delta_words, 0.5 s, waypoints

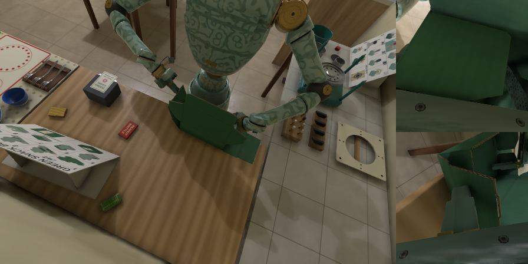R -4 727 565, 71 60 -38, 53 -80 -28, 0. L 223 802 439, -47 83 31, -41 11 -90, 110. Base. Camera 1587, 10 89 45, 99 -12 0

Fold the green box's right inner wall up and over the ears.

R right 36 up 1 near 23 tipaway 1 ccw 1 tipleft 3 L right 1 down 4 tipaway 1 tipright 1 open 1 B500500500
